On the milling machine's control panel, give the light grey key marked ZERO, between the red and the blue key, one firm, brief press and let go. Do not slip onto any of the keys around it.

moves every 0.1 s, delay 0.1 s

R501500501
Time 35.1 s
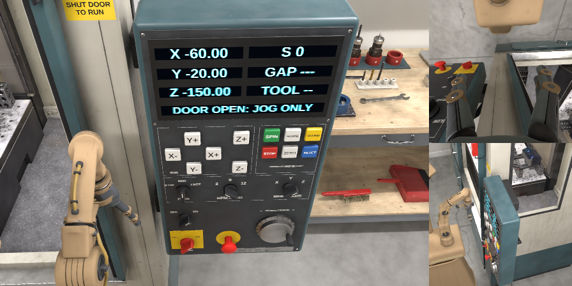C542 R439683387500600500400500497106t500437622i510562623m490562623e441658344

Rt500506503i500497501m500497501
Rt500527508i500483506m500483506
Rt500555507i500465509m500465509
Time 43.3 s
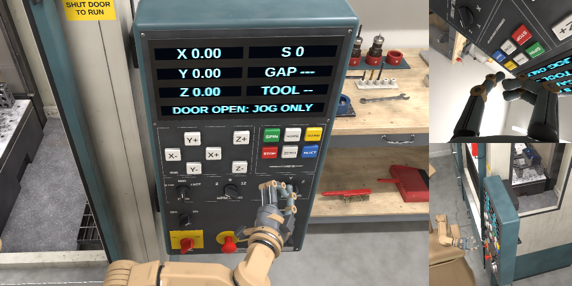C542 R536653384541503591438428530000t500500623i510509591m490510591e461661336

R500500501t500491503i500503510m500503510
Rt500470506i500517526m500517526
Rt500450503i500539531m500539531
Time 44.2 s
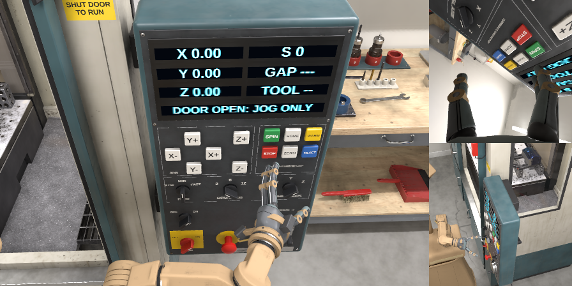C542 R536653384541503591438428530106t500437623i510561624m490561624e461661336

hold
hold
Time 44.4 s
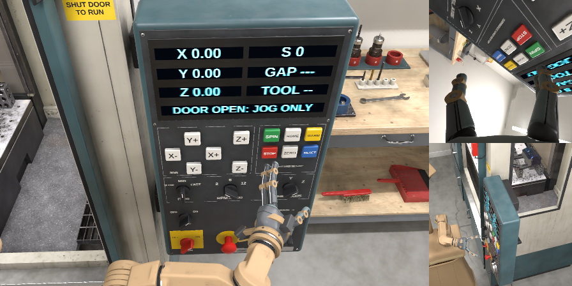C542 R536653384541503591438428530106t500437622i510563623m490562623e461661336

hold
hold
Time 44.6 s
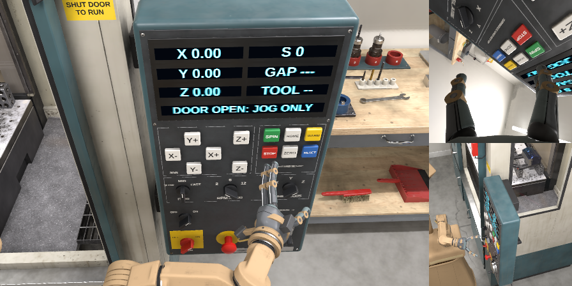C542 R536653384541503591438428530106t500437622i510563623m490562623e461661336

hold
hold
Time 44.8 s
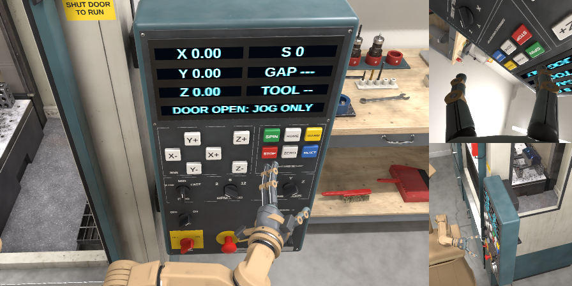C542 R536653384541503591438428530106t500437622i510563623m490562623e461661336

hold
hold
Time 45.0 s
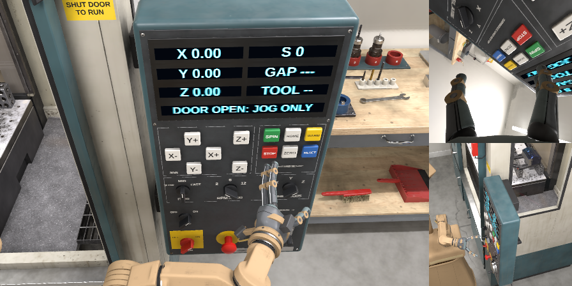C542 R536653384541503591438428530106t500437622i510563623m490562623e461661336

done
